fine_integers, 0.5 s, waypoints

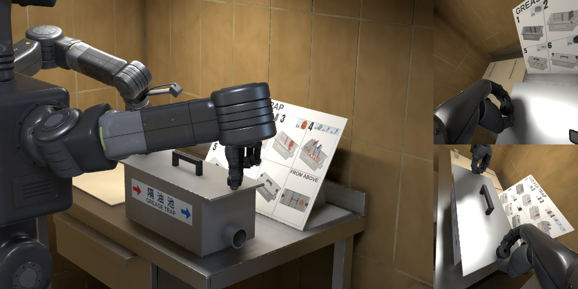R 451 -198 176, 0 0 -100, 73 69 0, 28, tips 15 26 125, 24 69 126, 6 68 126, -10 40 66, -21 39 59. L 456 138 177, 0 0 -100, -72 -69 0, 29, tips 15 -25 124, 24 -68 125, 7 -69 125, -10 -40 66, -22 -39 59. Base. Camera -600 -1310 723, 64 71 -29, 75 -66 1
45054,-19763,17611,12388,28852,35,2801,1513,2583,12461,2389,6942,12572,623,6826,12598,-953,4002,6611,-2120,3910,5950,45601,13832,17691,-28848,12350,7,2878,1473,-2496,12415,2363,-6815,12539,654,-6934,12543,-964,-4009,6589,-2163,-3928,5927,0,0,0

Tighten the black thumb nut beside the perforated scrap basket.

44931,-19739,17587,18118,25697,-61,938,1731,4869,11737,2211,5678,12239,531,5552,12115,-953,4003,6311,-2023,3911,5617,45489,13959,17663,-25637,18089,16,959,1624,-4499,11843,2204,-5690,12292,557,-5746,12160,-964,-4009,6289,-2063,-3929,5627,5,6,0
